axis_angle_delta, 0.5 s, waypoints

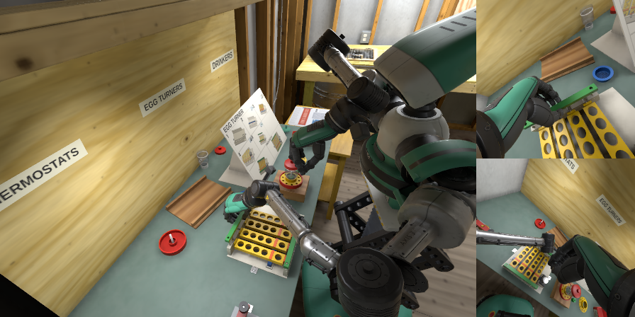R 328 157 354, 0 0 -100, 99 -13 0, 0, tips 14 43 120, 23 48 124, 3 47 124, -13 51 122, -28 53 109. L 514 96 86, -3 -11 -99, -96 28 0, 13, tips 15 -33 124, 21 -60 125, 4 -62 125, -13 -61 122, -27 -59 109. Base. Camera 397 648 754, 16 -79 -60, -99 -15 -7

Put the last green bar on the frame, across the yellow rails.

right gripper: 0.0; thumb: 0.0 -0.7 0.2; index: -0.1 0.1 0.1; middle: 0.1 0.2 0.1; ring: 0.0 0.0 0.0; little: 0.0 0.0 -0.1
left position: -0.2 0.3 -0.9; rotation: -0.11 -0.04 0.99 0.7; gripper: 0.0; thumb: 0.0 -0.3 -0.1; index: 0.0 0.3 -0.1; middle: 0.0 0.0 0.0; ring: 0.0 0.1 0.0; little: 0.0 0.0 0.0
base: 0.0 -0.1 0.0
